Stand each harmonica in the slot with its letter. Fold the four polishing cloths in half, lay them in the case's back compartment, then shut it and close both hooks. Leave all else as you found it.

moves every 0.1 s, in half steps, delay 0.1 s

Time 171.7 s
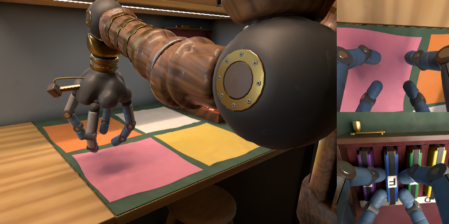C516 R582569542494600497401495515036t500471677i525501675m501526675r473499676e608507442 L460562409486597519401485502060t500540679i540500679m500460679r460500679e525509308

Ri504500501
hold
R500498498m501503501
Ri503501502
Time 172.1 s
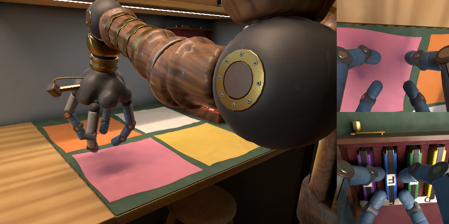C516 R582569542494600497401495515040t500469677i527500675m500528675r471500676e608507442 L460562409486597519401485502060t500540679i540500679m500460679r460500679e525509307

R500498498i503501502
hold
R500498498
hold
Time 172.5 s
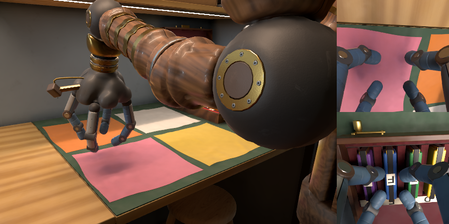C516 R582568542494600497401495515041t500469677i528500675m500529676r471500676e608507442 L460562409486597519401485502060t500540679i540500679m500460679r460500679e525509308

Ri503501501
hold
hold
R500496498
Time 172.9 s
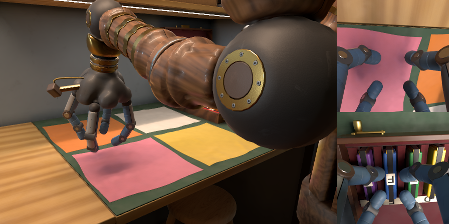C516 R582568542494600497401495515041t500469677i528500675m500529676r471500676e608507442 L460562409486597519401485502060t500540679i540500679m500460679r460500679e525509307

R500494498
R500488498m500499500
R500484498i500500501
R501480496t500498501i502499501m500502501r497500501
